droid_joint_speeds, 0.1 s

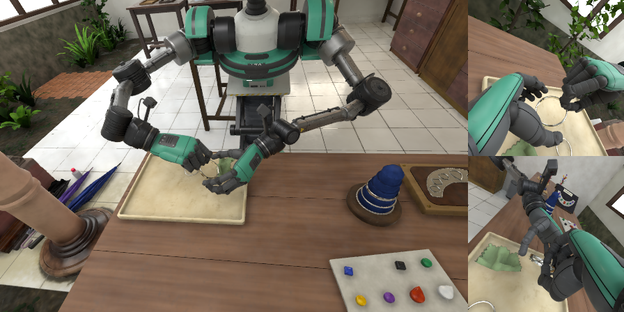R joints 87 46 -68 76 126 -72 -59, 576 -129 101, -10 31 -94, 13 94 30, 0, tips 18 40 106, 20 54 107, 6 45 63, -10 43 56, -22 42 51. L joints 68 33 -68 99 54 -24 92, 578 -103 86, -8 -94 -32, -99 4 11, 73, tips 15 -3 124, 21 -92 126, 4 -91 125, -13 -91 121, -28 -93 108. Torso joints 163. Base. Camera 951 39 515, -70 -14 -70, -11 99 -9

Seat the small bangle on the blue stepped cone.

[0.00, 0.00, 0.00, 0.00, 0.00, 0.00, 0.00, 1.00, 0.000, 0.000, 0.000, 0.000, 0.000, 0.000, 0.000, 0.000, 0.000, 0.000, 0.000, 0.000, 0.000, 0.000, 0.000, 0.00, -0.01, 0.00, -0.01, 0.00, 0.01, -0.01, 0.33, 0.000, 0.000, 0.000, 0.000, 0.000, 0.000, 0.000, 0.013, 0.000, 0.000, 0.000, 0.000, 0.000, 0.011, -0.001, 0.000, 0.000, 0.000, 0.00]
